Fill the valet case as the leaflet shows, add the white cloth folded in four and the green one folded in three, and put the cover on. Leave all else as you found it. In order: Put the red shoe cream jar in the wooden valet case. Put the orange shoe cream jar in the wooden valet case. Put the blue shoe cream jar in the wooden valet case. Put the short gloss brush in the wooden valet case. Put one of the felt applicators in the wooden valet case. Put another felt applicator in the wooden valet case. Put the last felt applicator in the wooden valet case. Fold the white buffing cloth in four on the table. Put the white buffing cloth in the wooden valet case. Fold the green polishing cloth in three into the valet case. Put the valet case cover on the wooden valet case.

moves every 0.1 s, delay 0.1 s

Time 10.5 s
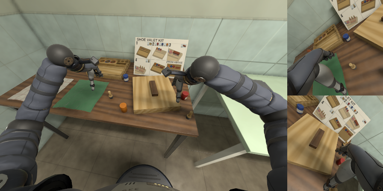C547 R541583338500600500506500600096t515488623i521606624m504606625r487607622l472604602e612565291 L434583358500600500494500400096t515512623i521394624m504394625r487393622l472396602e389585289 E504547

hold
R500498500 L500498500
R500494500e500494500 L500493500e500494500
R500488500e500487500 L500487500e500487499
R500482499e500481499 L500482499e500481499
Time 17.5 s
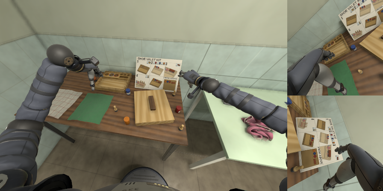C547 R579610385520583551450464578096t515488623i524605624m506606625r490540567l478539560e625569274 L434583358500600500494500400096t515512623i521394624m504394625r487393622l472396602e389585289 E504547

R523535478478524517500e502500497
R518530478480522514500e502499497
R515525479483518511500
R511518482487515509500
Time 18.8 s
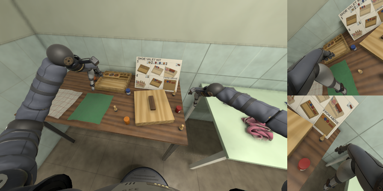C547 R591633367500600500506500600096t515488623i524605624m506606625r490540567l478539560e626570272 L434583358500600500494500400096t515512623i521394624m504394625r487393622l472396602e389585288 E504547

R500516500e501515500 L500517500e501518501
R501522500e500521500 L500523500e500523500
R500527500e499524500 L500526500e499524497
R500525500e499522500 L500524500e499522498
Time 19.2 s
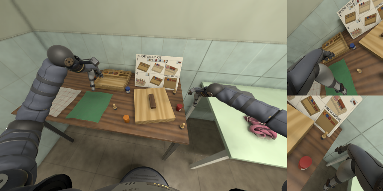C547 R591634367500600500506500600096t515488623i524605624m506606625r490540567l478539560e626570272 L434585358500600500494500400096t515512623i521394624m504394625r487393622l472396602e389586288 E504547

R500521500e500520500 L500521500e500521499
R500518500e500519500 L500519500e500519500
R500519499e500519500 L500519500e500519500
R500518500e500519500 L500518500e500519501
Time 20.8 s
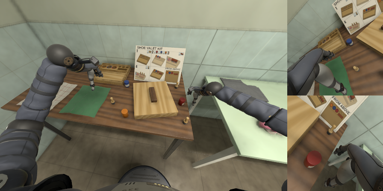C547 R585628367500600500506500600079t515499624i524591625m506595625r490540567l478539560e625568273 L434583358500600500494500400096t515512623i521394624m504394625r487393622l472396602e389585289 E504547

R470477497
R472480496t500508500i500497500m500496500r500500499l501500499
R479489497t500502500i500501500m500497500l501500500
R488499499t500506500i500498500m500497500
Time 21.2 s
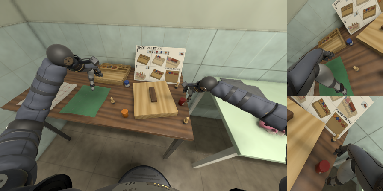C547 R575620365500600501506500600071t515504624i524589625m506592625r490540566l479539559e624568276 L434583358500600500494500400096t515512623i521394624m504394625r487393622l472396602e389585289 E504547

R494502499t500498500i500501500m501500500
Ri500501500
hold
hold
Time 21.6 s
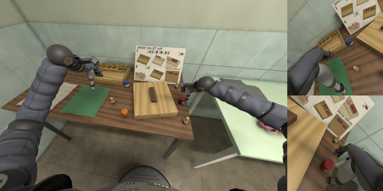C547 R572620365500600500506500600072t515504624i524590625m507591625r490540566l479539559e623568278 L434583358500600500494500400096t515512623i521394624m504394625r487393622l472396602e389585289 E504547

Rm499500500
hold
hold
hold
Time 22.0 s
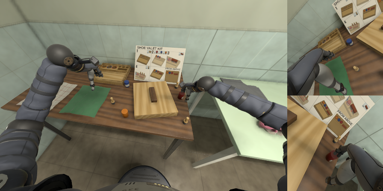C547 R572620365500600500506500600072t515503624i524591625m506591625r490540566l479539559e623568278 L434583358500600500494500400096t515512623i521394624m504394625r487393622l472396602e389585289 E504547

hold
hold
R501500508
R503500517
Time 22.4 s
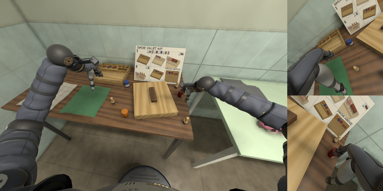C547 R573620366500600500506500600072t515503624i524591625m506591625r490540566l479539559e622568279 L434583358500600500494500400096t515512623i521394624m504394625r487393622l472396602e389585289 E504547

R504500524
R504500526e488498516
R504500523e490497513
R503500517
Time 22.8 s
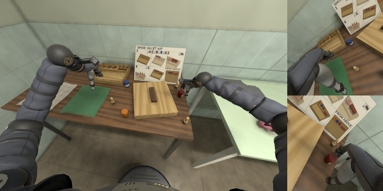C547 R574620375500600500506500600072t515503624i524591625m506591625r490540566l479539559e619568283 L434583358500600500494500400096t515512623i521394624m504394625r487393622l472396602e389585288 E504547

R502500509
R500499503
hold
hold
R501500507
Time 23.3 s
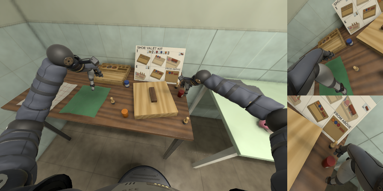C547 R575620379500600500506500600072t515503624i524591625m506591625r490540566l479539559e616568286 L434583358500600500494500400096t515512623i521394624m504394625r487393622l472396602e389585289 E504547

R502500515
R502500518
R502500515
R502500508
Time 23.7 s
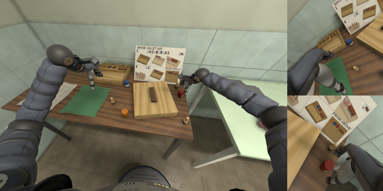C547 R575620385500600500506500600072t515503624i524591625m506591625r490540566l479539559e612568290 L434583358500600500494500400096t515512623i521394624m504394625r487393622l472396602e389585288 E504547

hold
R500499500
hold
R500501500t500504500i500496500m500496500
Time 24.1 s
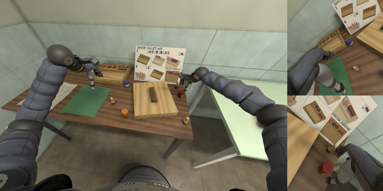C547 R576620386500600500506500600072t515503624i524591625m506591625r490540566l479539559e612568290 L434583358500600500494500400096t515512623i521394624m504394625r487393622l472396602e389585289 E504547

R500508500t500505500i500495500m500495500
R501515499i500495500m500495500
R501522499t500504500i500495500m500495500
R501525500t500504500i500495500m500495500
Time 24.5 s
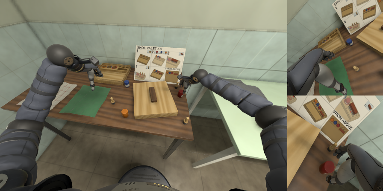C547 R576625386500600500506500600063t515508624i524585625m506585625r490540566l479539559e612570290 L434583358500600500494500400096t515512623i521394624m504394625r487393622l472396602e389585289 E504547

R500522500t500504500i500495500m500495500
R500515500t500504500i500495500m500495500
R500508499t500504500i500495500m500495500
Rt500504500i500495500m500495500
